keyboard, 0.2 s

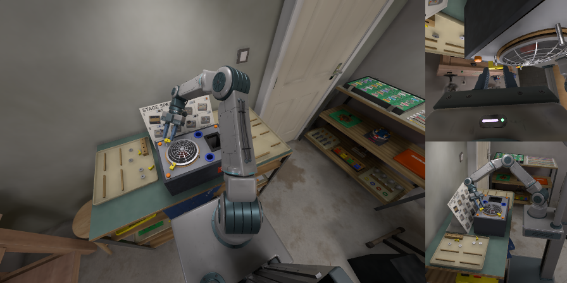R -224 536 473, -27 62 -73, 93 -1 -36, 31. Base. Camera 1600, 0 77 64, 100 0 0

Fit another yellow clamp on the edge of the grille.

> a3 s9 x31
